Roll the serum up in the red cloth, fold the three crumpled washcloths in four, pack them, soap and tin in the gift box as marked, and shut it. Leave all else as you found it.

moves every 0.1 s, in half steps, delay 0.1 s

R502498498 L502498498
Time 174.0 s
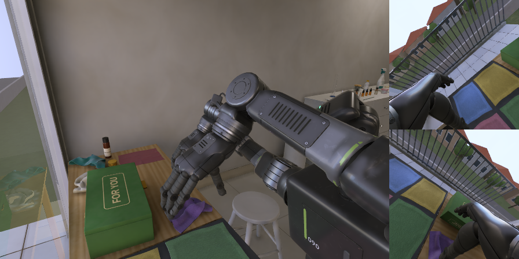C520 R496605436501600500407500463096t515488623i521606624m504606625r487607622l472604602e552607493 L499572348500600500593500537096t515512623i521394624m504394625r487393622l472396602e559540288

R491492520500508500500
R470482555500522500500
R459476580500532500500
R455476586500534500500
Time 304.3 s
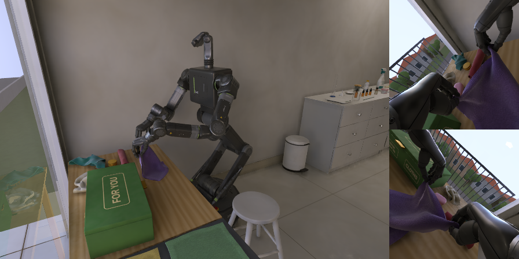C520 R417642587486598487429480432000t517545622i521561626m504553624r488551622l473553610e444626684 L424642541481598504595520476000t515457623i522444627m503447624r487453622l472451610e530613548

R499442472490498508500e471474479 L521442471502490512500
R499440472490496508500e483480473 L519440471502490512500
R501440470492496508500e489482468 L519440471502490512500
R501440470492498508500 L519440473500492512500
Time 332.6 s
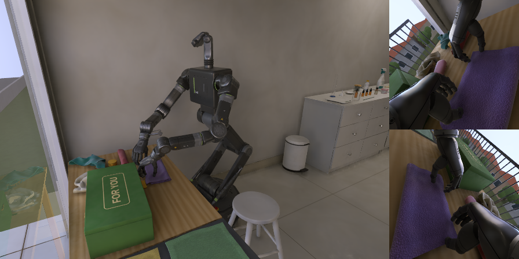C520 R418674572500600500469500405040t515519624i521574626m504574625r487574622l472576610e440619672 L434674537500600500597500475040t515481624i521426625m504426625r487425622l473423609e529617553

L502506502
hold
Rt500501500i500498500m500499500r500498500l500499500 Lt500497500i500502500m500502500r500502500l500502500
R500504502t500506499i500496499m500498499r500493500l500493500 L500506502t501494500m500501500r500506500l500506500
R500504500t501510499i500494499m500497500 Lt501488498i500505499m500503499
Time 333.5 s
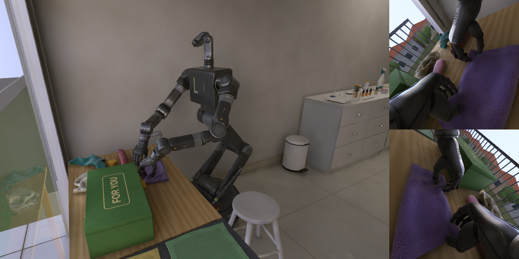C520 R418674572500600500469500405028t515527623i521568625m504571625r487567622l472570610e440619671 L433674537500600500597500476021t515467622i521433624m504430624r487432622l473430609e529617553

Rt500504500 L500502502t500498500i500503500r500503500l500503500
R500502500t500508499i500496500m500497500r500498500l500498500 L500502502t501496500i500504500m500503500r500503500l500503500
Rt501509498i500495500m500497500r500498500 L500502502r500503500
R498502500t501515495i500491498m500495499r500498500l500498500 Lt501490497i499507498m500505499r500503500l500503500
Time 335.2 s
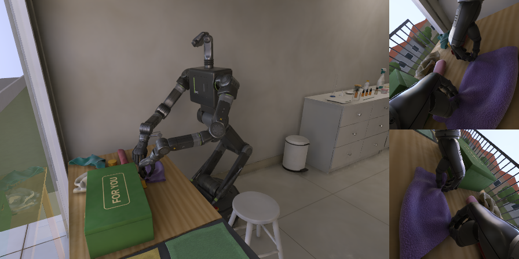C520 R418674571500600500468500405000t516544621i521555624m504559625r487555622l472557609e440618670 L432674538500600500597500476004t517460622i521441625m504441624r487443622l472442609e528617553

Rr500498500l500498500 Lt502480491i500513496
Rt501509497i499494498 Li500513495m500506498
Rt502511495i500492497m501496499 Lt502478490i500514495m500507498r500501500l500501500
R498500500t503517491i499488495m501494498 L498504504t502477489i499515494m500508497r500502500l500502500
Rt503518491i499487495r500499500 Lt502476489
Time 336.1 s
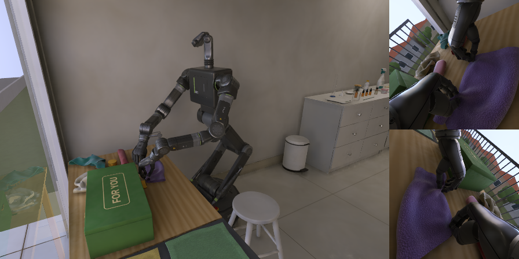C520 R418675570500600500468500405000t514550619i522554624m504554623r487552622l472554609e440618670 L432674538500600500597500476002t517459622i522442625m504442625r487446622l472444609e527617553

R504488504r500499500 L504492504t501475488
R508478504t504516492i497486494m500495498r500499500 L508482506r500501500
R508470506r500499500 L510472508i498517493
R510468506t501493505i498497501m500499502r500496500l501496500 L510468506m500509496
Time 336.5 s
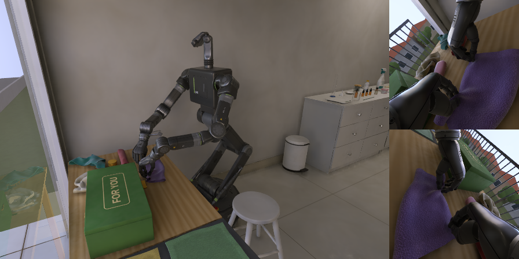C520 R419671571500600500468500405000t514550620i522553625m504553623r487551622l472553609e439618671 L433671538500600500597500475002t517458623i521441625m505442625r487447622l472445609e529617552

R510470506m500498502 L510468506r500501500
R510472504t501495504i500494499m500497501 L508472506t502475488
R506482504t501500502r500501500l500499500 L506482504
Rt502502499m500499499r500503500l500504500 Li500518493
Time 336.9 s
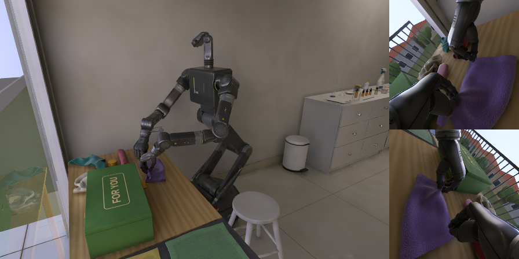C520 R421666571500600500468500405000t514544625i522552626m504552626r487548622l473549609e439618672 L435666539500600500597500476001t517458623i520441625m504443625r487448622l472445609e532616551

Rt502502499i499497499
R500498502m501498499r500502500 Ll501501500
Rt502503499i499496499
Rm500497499
Rt501503499
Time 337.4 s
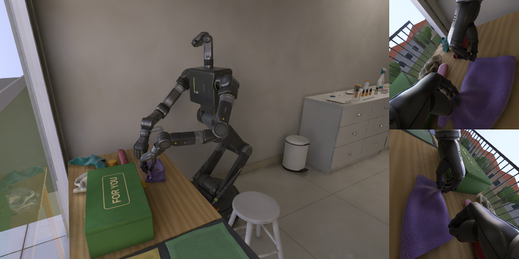C520 R421666571500600500468500405000t514544624i521552626m504551625r487551622l473553609e438618672 L435666539500600500597500476001t517458623i522441625m504443625r487448622l473446609e532616551

Rt501502499i500497498
Rm500498500
Rt501502499i500498499
hold
Rt501502499i500501500m501499499
hold
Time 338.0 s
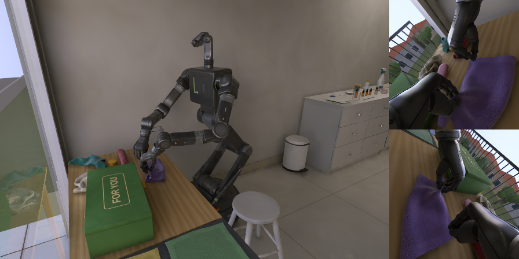C520 R421666571500600500468500405000t513542624i521550625m504550625r487551622l473553609e438618672 L435666539500600500597500476001t517458623i522441625m504443625r487448622l473446609e532616551

hold
Rt501504499
Ri501500500
hold
Rt501503499i500501500
Rt501502499i500501500
hold
Rt501503499
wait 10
Ri501502500
hold
Rt500503498
hold
Ri500502500
Ri501502500
R500492506500504500500t500501500i500504501m499500500r500501500l500501500 L510494504500496500500
R496486510500508500500t500499500i501507502m500501500r500502500l500502500 L520490507500492500500
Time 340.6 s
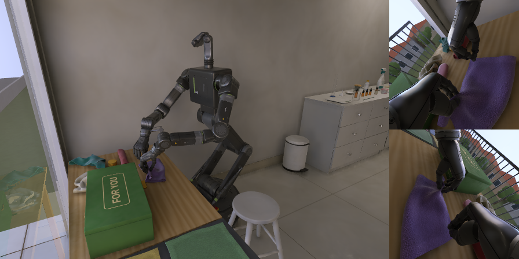C520 R421666571500600500468500405000t513542623i522549625m504550625r487551622l473553609e438618672 L435666539500600500597500476001t517458623i522441625m504443625r487448622l473446609e533616551

R494484512500512500500t500491500i501511501m500507500r500507500l500506500 L528488511500488500500
R496482512500512500500t500492501m500504500r500505500 L528488511500486500500
R497482514500512500500t500492501i500507499m500507500r500506500l500506500 L528488509500488500500
R497482514500510500500t501498501i499504500 L528488509500488500500
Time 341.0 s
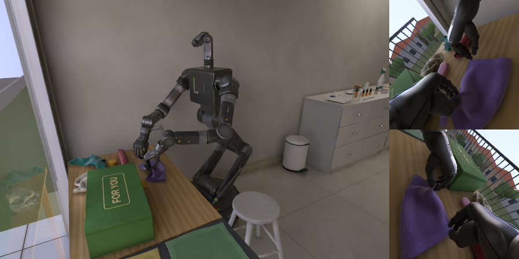C520 R420663573500600500461500408007t513534623i523558626m504555625r487556622l473558609e438619674 L440664541500600500599500485001t517458623i522441625m504443625r487448622l473446609e541618550

R496484512500510500500t501494500i499506500m500509500r500508500l500508500 L528488511500488498500
R496484512500512500500t501490500i499510500m500512500r500508500l500509500 L526488511500488498500
R496486510r500509500l500509500 L520492509500490500500
R498492506500504500500t500494500r500507500l500506500
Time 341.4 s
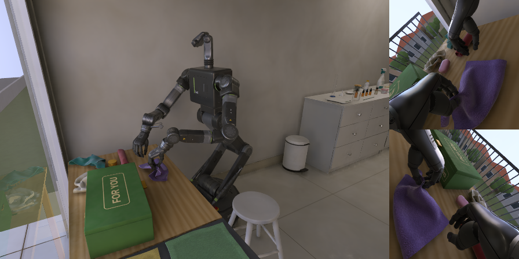C520 R419660576500600500453500412024t514527624i522567626m504566625r487564622l473567609e438619675 L446662542500600500600500493001t517458623i522441625m504443625r487448622l473446609e547619550

hold
Rt501501500i499500499
hold
Rt501499500i499501499m500501500r500502500l500502500 L500496502
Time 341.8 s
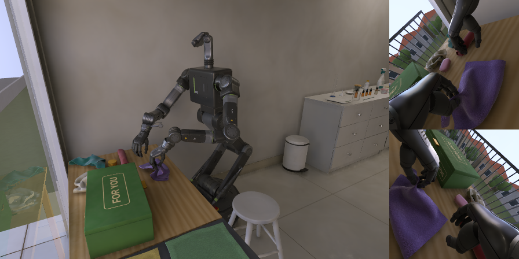C520 R418659576500600500452500412030t515524624i521570625m504570625r487570622l472571609e438619675 L447662543500600500600500494001t517458623i522441625m504443625r487448622l473446609e547619550

Ri500501500 L496502496500502500500
Ri500502500m500502500l500502500 L488510488500506500500
Rt500498500i500502500m500503500r500502500l500502500 L483516485500508500500
Rl500502500 L481518485498508500500
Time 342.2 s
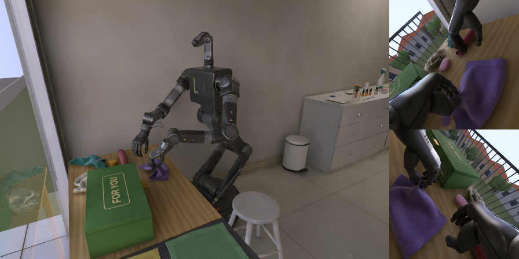C520 R419659576500600500452500412034t515523624i521571625m504571625r487572622l472574609e438619675 L444664540500600500600500491001t517458623i522441625m504443625r487448622l473446609e544619550

Rt500497500i500503500m500503500r500503500l500503500 L481516485498508500500
Rr500502500 L483516485500508500500
Rt500497500i500503500m500502500r500503500l500503500 L487516486500506500500
L492518492
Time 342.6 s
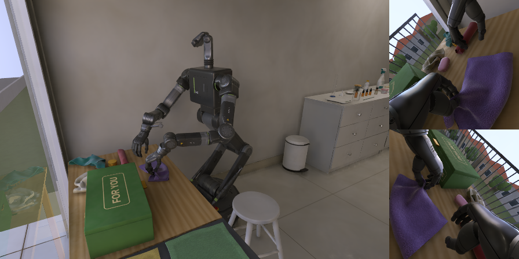C520 R419659576500600500452500412040t515520624i521574625m504574625r487575622l472577609e438619675 L441669537500600500599500485001t517458623i522441625m504443625r487448622l473446609e539618550

Rt500497500i500502500m500502500r500502500l500503500 L494518494
Rl500501500 L496518494
R500496504500498500500t500497500i500502500m500502500r500502500l500502500 L496512496t501479490i498516494m500507497l500499500
R500492508500494500500 Lt499491497i499509498m500503499r500497500l499496500
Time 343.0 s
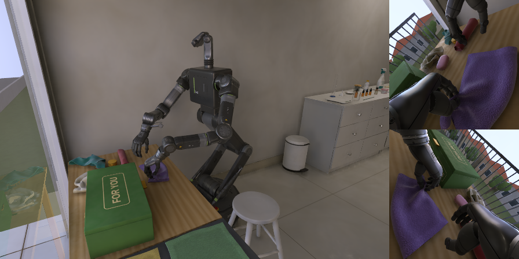C520 R419659576500600500453500412044t515517624i521576625m504576625r487577622l472579609e438619676 L440673535500600500599500485001t517458623i521441625m504443625r487448622l473446609e537618551

R500488510500492500500i500502500m500502500r500502500l500502500 L498498502t498505501i499501499m500498500r500493500l500494500
R502488512500492500500 Lt498506501i500501499m500499500l500494500
R502488510498492500500t500498500i500502500m500502500r500502500l500502500 Lt498511501i500496499m500494500r501492500l500493500
R502488510498492500500 L500498502t498507501i500499500m500497500r500498500l500497500
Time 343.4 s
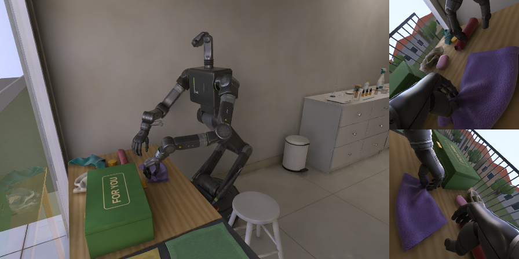C520 R419657578500600500458500409048t515516624i521578625m504578625r487579622l472581609e437619678 L439673535500600500599500485009t516465624i521441625m504441625r487441622l473439609e536618551

R500488512500492500500i500502500m500502500r500502500l500502500 L498496502t499511500i500493500m500494500r500494500l500493500
R500488512500492500500m500501500l500501500 Lt500503500i500498500m500499500r500498500l500497500
R500488510500492500500t500498500i500502500m500502500r500502500l500502500 Lt500505500i500493500m500494500r500492500l500492500
R502488510500492500500i500501500m500501500r500501500l500501500 L500498502t501500500i500498500m500498500r500497500l500498500
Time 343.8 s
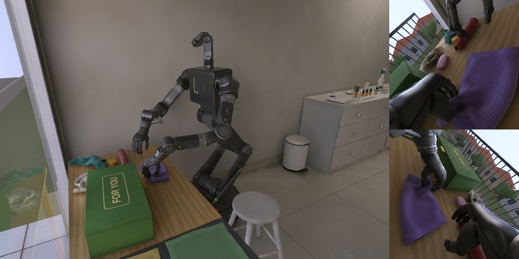C520 R419655580500600500464500407051t515514624i521580625m504580625r487581622l472583609e435618680 L439672535500600500599500485022t515472624i521436625m504436625r487436622l472433609e536618551

R500488510500492500500i500502500m500502500r500502500l500502500 L498496502t500505500i500493500m500493500r500492500l500493500
R500488510500492500500 Lt500501500i500499500m500499500r500499500l500499500
R500490508 L500484502t500506500i500494500m500494500r500494500l500494500
L504468502t500501500i500499500m500499500r500499500l500499500
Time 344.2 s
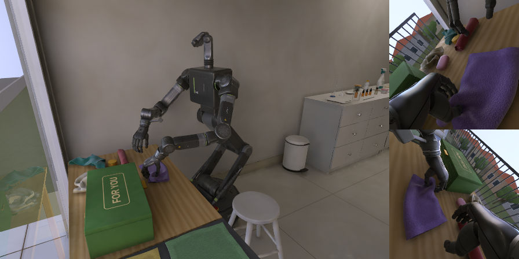C520 R419653581500600500468500405054t515513624i521582625m504582625r487583622l472585609e434617682 L439671535500600500599500485029t515475624i521431625m504431625r487430622l472428609e536618551

L506456500t500507500i500494500m500493500r500493500l500493500
L508456502t500501500i500499500m500499500r500499500l500499500
L512456498500508500500t500507500i500494500m500493500r500494500l500494500
L518458491500522500500t500501500i500499500m500499500r500500499l500499500
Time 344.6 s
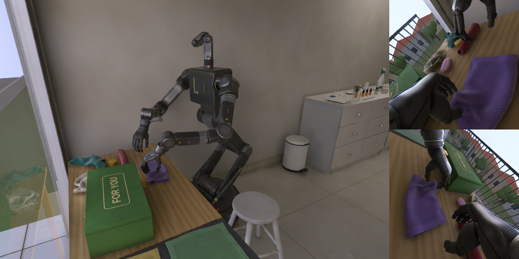C520 R419653581500600500468500405054t515513624i521582625m504582625r487583622l472585609e434617682 L440663535500600500599500483038t515480624i521426625m504426625r487426622l472424609e538616548

L522458489500530500500t500507500i500494500m500494500r500494500l500494500
L526458487500532500500t500501500i500499500m500499500r500499500l500499500
L526458487500532500500t500506500i500494500m500494500r500494500l500494500
L524460487500530500500
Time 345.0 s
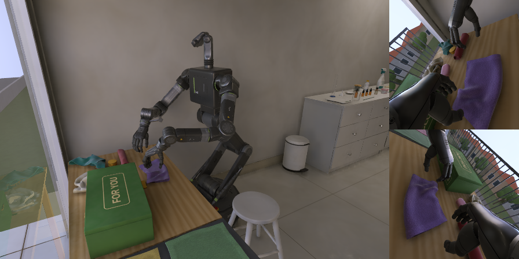C520 R419653581500600500468500405054t515513624i521582625m504582625r487583622l472585609e434617682 L445654532500600499592500461047t515484624i521422625m504422625r487421622l472419610e540611544

L516470493502522500500
L508484498
hold
hold
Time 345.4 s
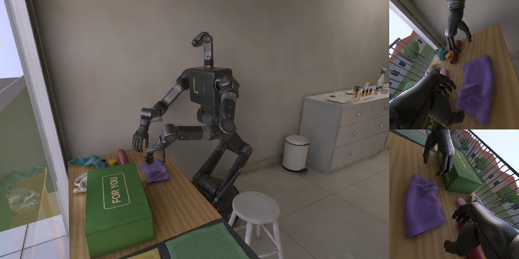C520 R419653581500600500468500405054t515513624i521582625m504582625r487583622l472585609e434617682 L447651531500600500588501452055t515488624i521418625m504418625r487418622l472416609e539609542

R502504492500484502500i500499500r500499500l501499500 L494508502494512504500l500501500
R501512480500470504500m500499500 L488516500490524508500t500499500i500501500m500501500r500501500
R499516472498466504500 L486520499490528508500
R499516474498466504500t500501500m501500500l500499500 L486520497490528508500m500500501l500501500
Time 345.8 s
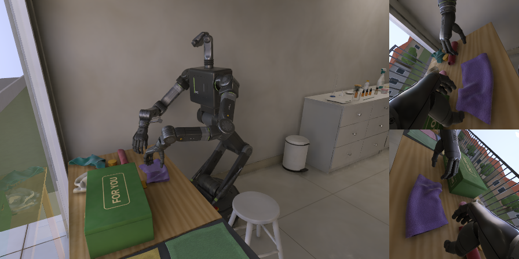C520 R419656577498600500485499401054t515513624i521581625m504581625r487582622l473584609e432615679 L445654530495600496581501441054t515487624i521419625m504419625r487419622l472417609e536609543

R501516474498464504500m500499500 L486520499490528510500t501495500i500502500m500501500
R501516476500464504500m500499500r500499500 L488520498490530510500t500499500i500501500r500501500l500501500
R501514476500466504500i500499500 L488518500490528510500t501495500i500503500m500502499
R499516476498466504500r500499500l500499500 L488520498490528510500t500501500i500500501m500501500r500502500l500501500
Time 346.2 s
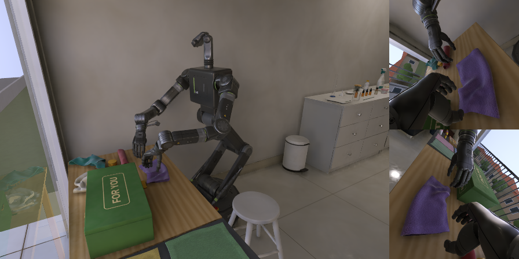C520 R419660572495600499511499401053t515513624i521581625m504581625r487581622l473583609e432611672 L442658529486599491566502425050t515485624i521420625m504420625r487419622l472418609e532609544

R501516474498464504500m500499500 L486520499490528510500i500501500m500501500r500501500
R499516474498464504500m500500501r500499500 L486518499490530510500t500501500m500501500r500501500l500501500
R499516474500464504500t501505500i500498500m500499500 L488518498490530508500r500501500
R499516478500468504500t500501501i500499501 L488520498490526508500m500501500
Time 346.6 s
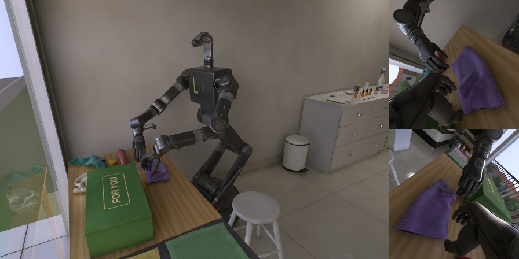C520 R418664566494600497537500407051t515514624i521580625m504580626r487580622l473582609e434607661 L439663528477597488548501412049t515485624i521422625m504421625r487421622l472419609e525608546

R501516486498480504500 L490520498494516506500
R502520496 L496520500
R504522502 L496518502
R504520502500500500500e506494488 L496518500
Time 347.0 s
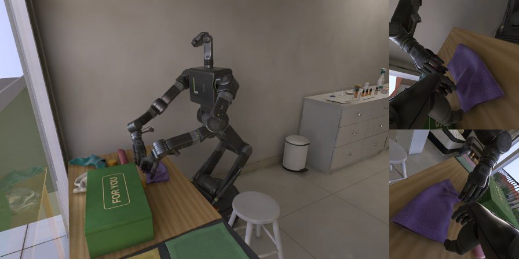C520 R419668563492600496545500411050t515514625i521579626m504579625r487580622l473582609e437606656 L437668528474596488542500409048t515485624i521422625m504421625r487421622l472419609e521607548

R502520500e503490486 L496520498
R500520498e505492484 L496522500
R502522500e509496484 L498522502
R502518500e509494484 L498518500
